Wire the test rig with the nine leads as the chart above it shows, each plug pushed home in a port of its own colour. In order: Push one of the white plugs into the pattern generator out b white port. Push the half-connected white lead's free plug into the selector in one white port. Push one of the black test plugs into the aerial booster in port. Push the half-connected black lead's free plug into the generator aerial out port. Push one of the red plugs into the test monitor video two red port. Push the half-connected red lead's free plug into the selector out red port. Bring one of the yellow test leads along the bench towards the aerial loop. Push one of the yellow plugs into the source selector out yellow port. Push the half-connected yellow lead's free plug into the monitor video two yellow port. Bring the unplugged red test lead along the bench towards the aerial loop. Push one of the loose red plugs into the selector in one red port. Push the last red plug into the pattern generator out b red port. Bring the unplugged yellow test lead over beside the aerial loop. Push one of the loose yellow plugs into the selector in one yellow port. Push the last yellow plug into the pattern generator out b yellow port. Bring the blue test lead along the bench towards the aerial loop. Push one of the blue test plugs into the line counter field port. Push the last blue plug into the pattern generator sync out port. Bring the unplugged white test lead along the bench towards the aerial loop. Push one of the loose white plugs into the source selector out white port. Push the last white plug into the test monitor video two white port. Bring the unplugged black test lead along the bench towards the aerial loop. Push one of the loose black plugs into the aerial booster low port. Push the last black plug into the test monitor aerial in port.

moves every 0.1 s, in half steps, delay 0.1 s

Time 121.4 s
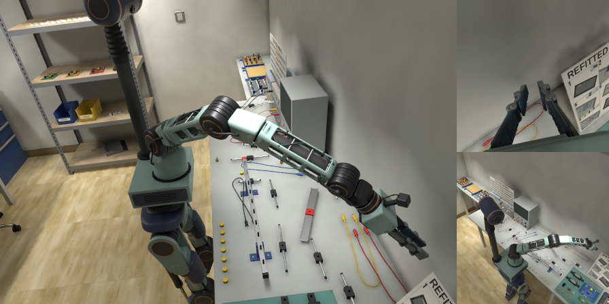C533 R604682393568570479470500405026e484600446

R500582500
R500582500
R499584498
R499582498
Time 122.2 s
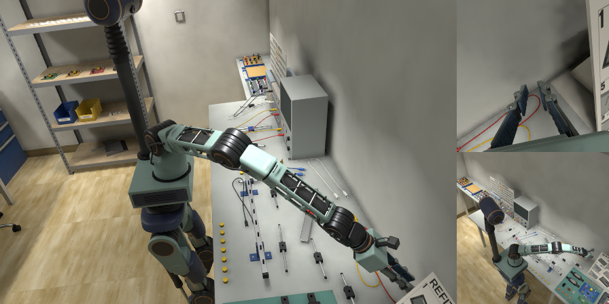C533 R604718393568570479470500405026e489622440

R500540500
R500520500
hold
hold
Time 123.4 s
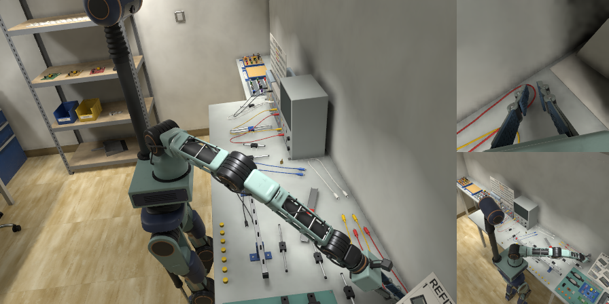C533 R603740393568570478470500405023e490639438

hold
hold
R500504500501500502490
R500504500500500500490
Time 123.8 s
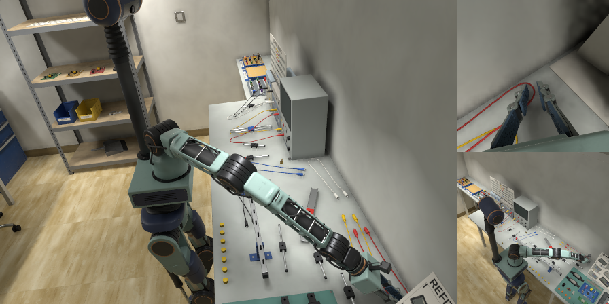C533 R603741393568570478470500405023e490641438

R500504500500498500490
R500502500500498500484
hold
hold
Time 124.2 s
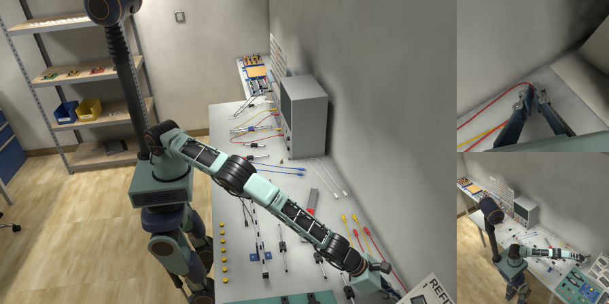C533 R603742393569570479471500404003e490642438

hold
hold
hold
R501482502
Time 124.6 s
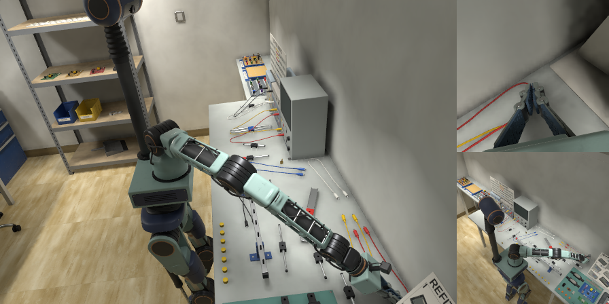C533 R603742393569570479471500404002e490642438

R501460504
R499440511
R496430524502500501500
R494416541
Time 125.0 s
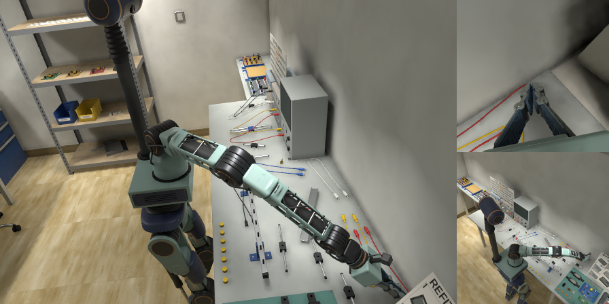C533 R603732395569569479470500404002e490634438

R492408556
R490402565
R489394571
R488394571500500500500
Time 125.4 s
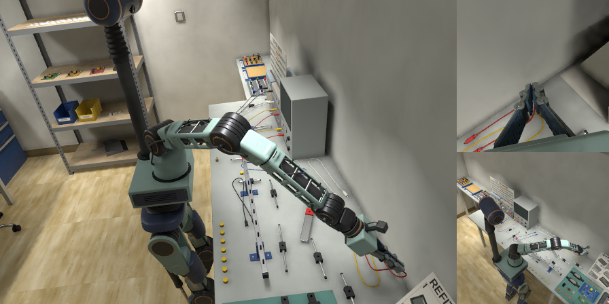C533 R601712407569570479470500405002e489611445

R489394575499500498500
R490398579499498498500
R492396581498498494500
R492398581498498492500
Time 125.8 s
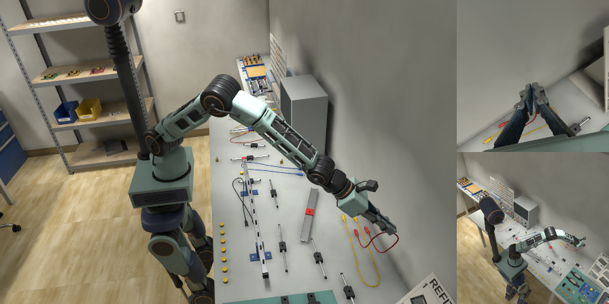C533 R598689424570568479471500404002e485588458

R493400583497498490500
R493402584495496489500
R494404586495496489500
R488410590497498488500
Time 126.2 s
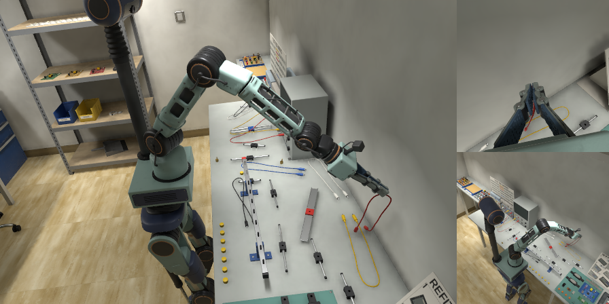C533 R596667442576561478473500404003e476572474

R484416597497498488500
R474428600496496491500
R467440606496496493500
R456458611497496495500e443470575
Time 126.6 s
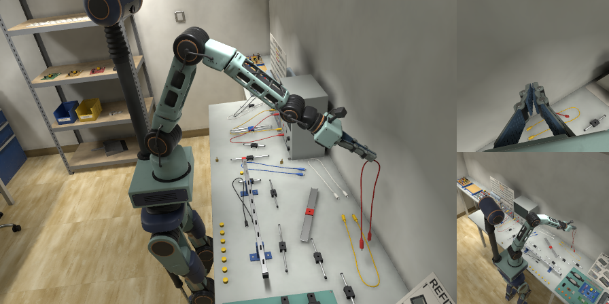C533 R591649463581554478475499403003e466562491

R451474608e443476560
R447488607499498502500e445480551
R445496607499498504500
R442502610500498506500
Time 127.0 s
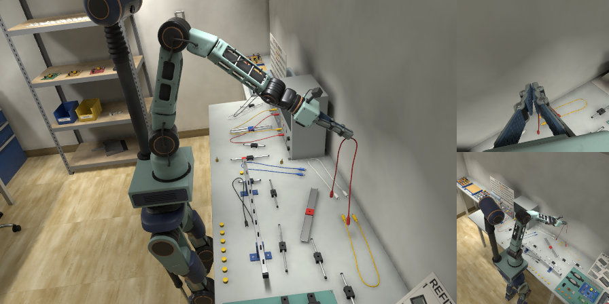C533 R580644487582553479476498403003e453556505

R440502611500498508500
R438502611501498512500
R437504614500498516500
R437504616501498520500
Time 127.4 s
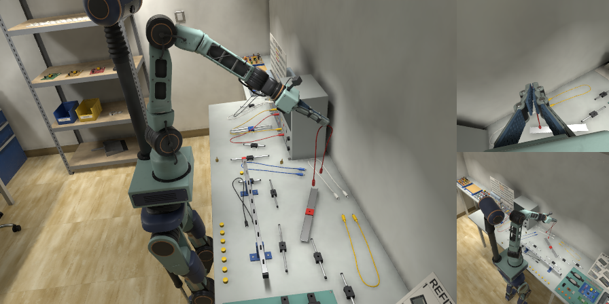C533 R567644510578559480477497403003e442553508

R438504617504498522500
R438504617504496522500
R438502617503496520500
R437500616502498516500
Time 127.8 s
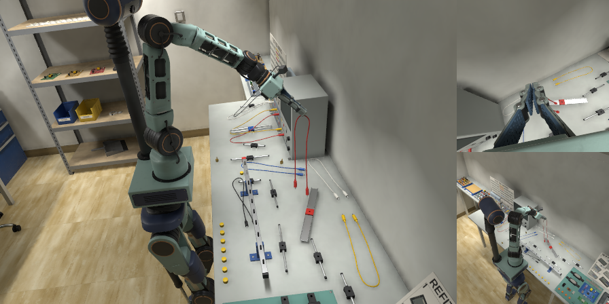C533 R552645535569570482480495402003e438553509

R439500615501498512500
R438502617502496506500
R438502613499496498500
R438496613498496492500
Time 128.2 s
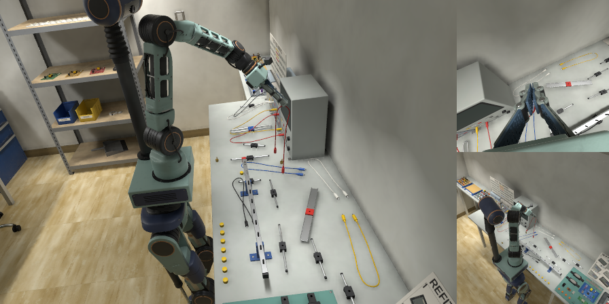C533 R538645560565575484482495402003e438553514

R438492613499496490500
R440482613501496487500
R438474613500494485500
R440468611500494485500
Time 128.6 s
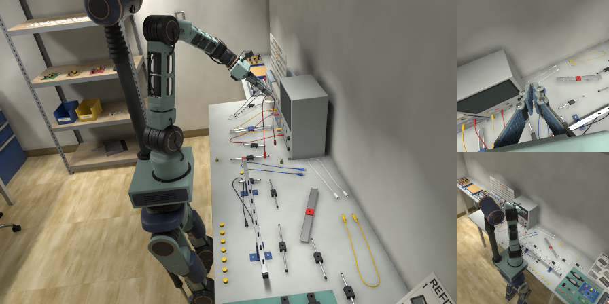C533 R525642585571569485484495401003e439555523

R442466610500496485500
R440470611499496490500e494524566
R439480609500496494500
R439492609503496495500
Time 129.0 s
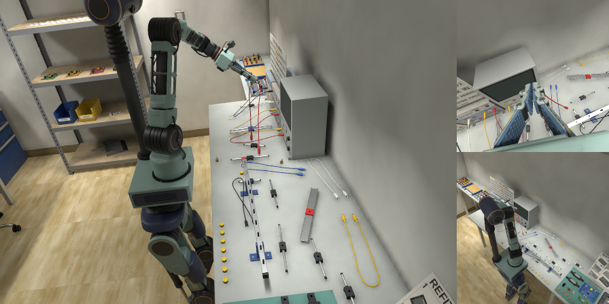C533 R512635609577562487487496401003e439559536

R438504611504496499500
R440514611503496503500
R439520609504496507500
R444526603504496507500
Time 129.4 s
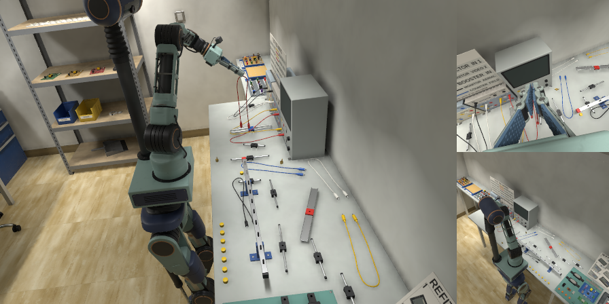C533 R498636633577563490489498401003e439569553

R449530592504496507500
R456528578504496509500
R465522563504496507500
R475516548503496505500
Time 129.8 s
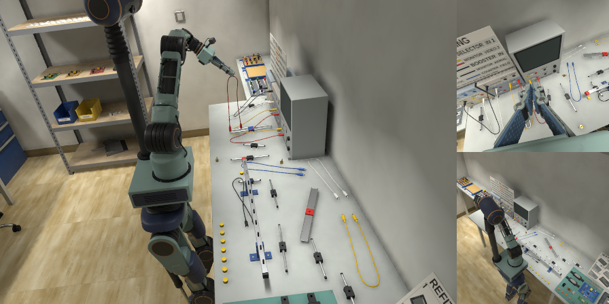C533 R487642652573568493491499400003e437582569

R480514536
R490506519
R496502507
hold
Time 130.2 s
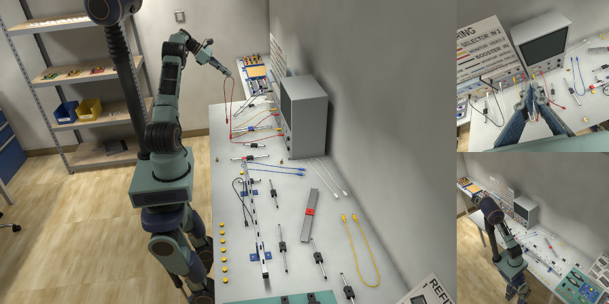C533 R484645659572569494492500400003e435589575

hold
hold
B500501500
B500503500
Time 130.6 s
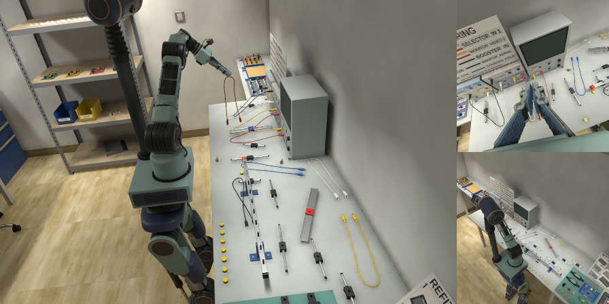C533 R484645659572570495492500400003e435590575

B500506500
B499509500
B499512500
B499515500
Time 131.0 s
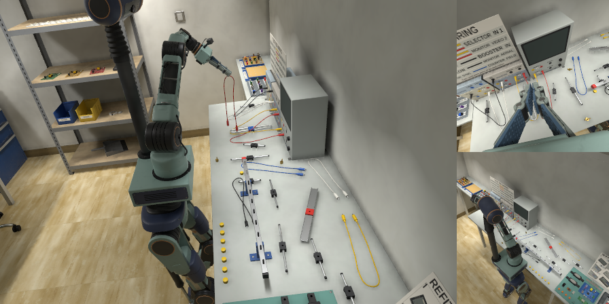C533 R483645661572570495492500400003e435589577

B499518501
B499521501
B499523500
B498526500
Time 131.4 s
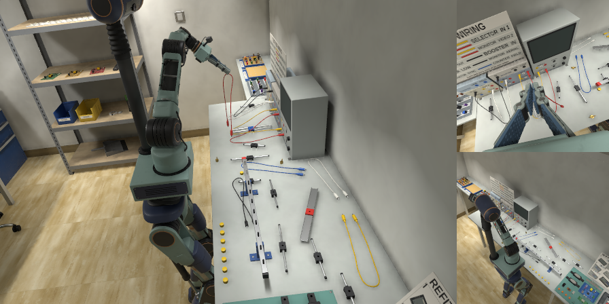C533 R482645670572570495493500400003e434589585

B498528501
B498529501
B498531500
B498533500
